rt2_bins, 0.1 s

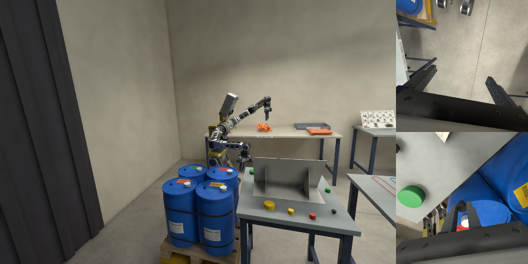R 349 -523 82, -22 9 -97, -40 -92 1, 20. L 471 168 385, 0 0 -100, 0 100 0, 110. Base. Camera 679 -1881 712, -45 87 -21, 89 44 -8

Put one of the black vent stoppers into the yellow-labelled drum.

0 116 115 128 128 128 128 236 128 128 128 128 128 128 0 128 128 128
